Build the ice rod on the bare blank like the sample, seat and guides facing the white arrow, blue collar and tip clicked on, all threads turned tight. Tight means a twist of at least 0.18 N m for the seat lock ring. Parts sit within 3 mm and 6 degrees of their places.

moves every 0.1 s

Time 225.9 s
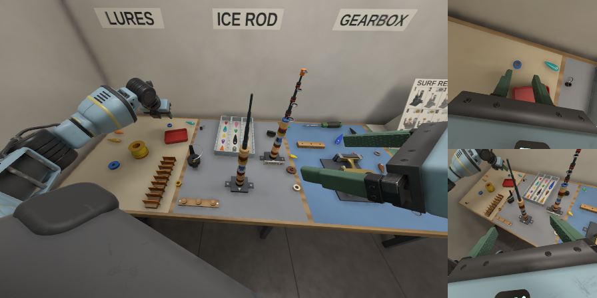C546 R541543291455563564582500558109e628539221 L427607410499584554600500501042e392566311 E526546

L487519523501492500500
L493514514501496500500
L498508508
L500503503
hold
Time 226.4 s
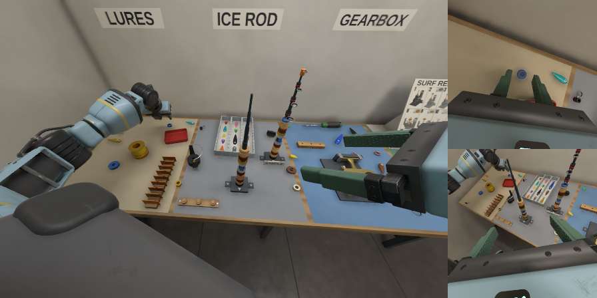C546 R541543291455563564582500558109e628539221 L424612415497584554600500506042e398568314 E526546

hold
L500501500500499500500
hold
hold
hold
L500502501502500500500
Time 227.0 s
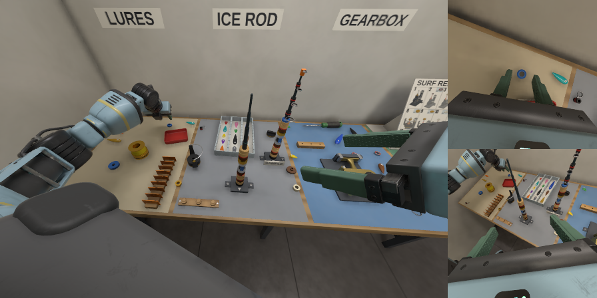C546 R541543291455563564582500558109e628539222 L425612415496584555600500507042e398568314 E526546

L500506503505500501500
L499513506508500501500
L500518508510500500500
L500522508509500500500
L500521507507500501500
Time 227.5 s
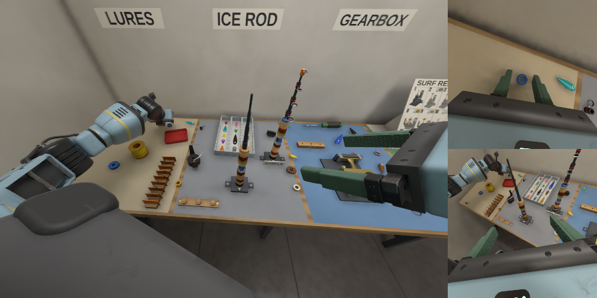C546 R541543291455563564582500558109e628539222 L424620418496576565600500507042e397573312 E526546

L500515504504500501500
L500509502
hold
hold
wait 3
L500500500500500500474
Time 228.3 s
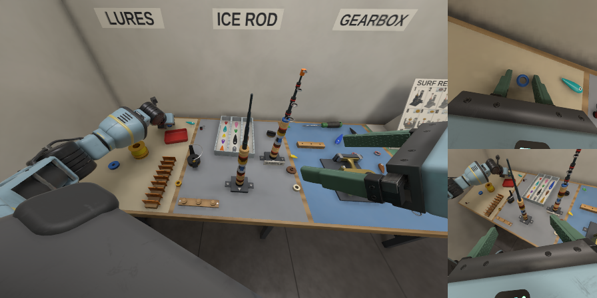C546 R541543291455563564582500558109e628539222 L424624419495573568600501507042e398575311 E526546

hold
hold
hold
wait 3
L500500500500500500490
L500496500e497495501
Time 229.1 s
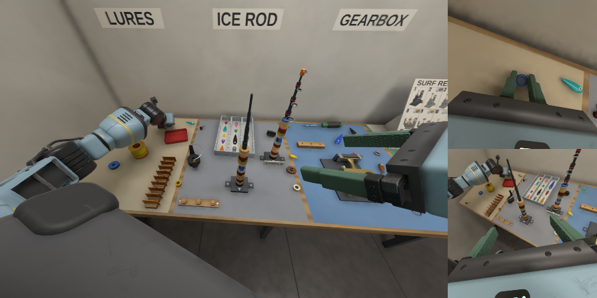C546 R541543291455563564582500558109e628539222 L424624419495573568600501507024e398575311 E526546

L500489500
L504477496500502500500
L512467488500504500500
L520462479500507500500
L527462472500510500500
